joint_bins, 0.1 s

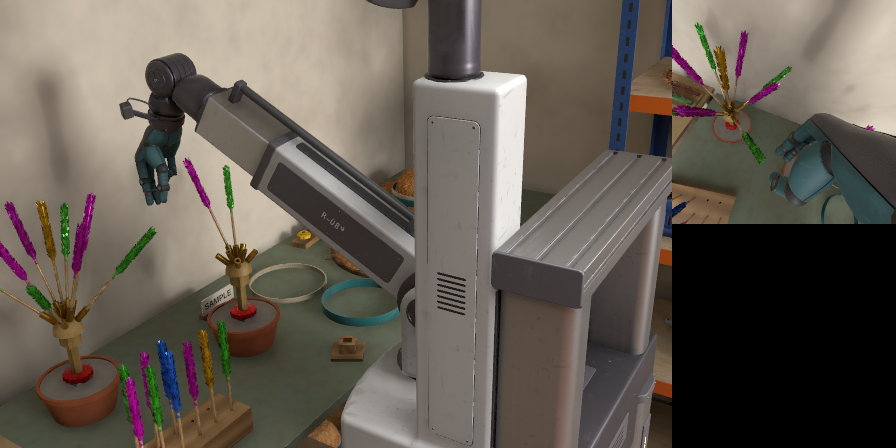R joints -5 121 117 0 -103 24, 605 80 1190, -30 22 -93, 90 -24 -35, 23, tips 15 29 122, 23 66 123, 7 67 123, -9 31 78, -18 33 70. Torso joints 607. Base. Camera -453 979 1696, 54 -74 -40, -82 -57 -5

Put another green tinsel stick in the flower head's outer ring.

118 127 115 120 130 143 63 128 128 128 128 128 128 128 128 128 128 128 128 128 128 128 128 128 128 128
